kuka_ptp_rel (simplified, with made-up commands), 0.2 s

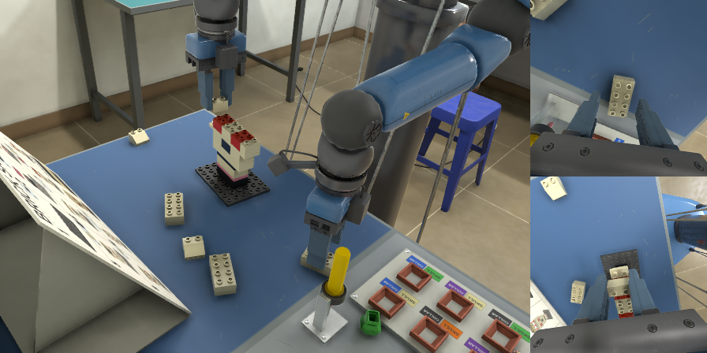R joints -19 -18 119 0 -101 -61, 308 -135 149, 0 0 -100, -99 16 0, 30. L joints -6 -12 95 0 -84 113, 353 187 46, 0 0 -100, -96 -29 0, 52. Torso joints 820. Base. Camera 785 457 539, -58 -55 -59, -72 69 7

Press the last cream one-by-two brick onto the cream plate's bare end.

R: PTP_REL {A1 -0.16, A2 -0.16, A3 0.03, A4 -0.19, A5 0.17, A6 0.05}
R: GRIP(0.4)
L: PTP_REL {A1 -0.02, A2 -0.05, A3 0.07, A4 -0.01, A5 0.00, A6 0.02}
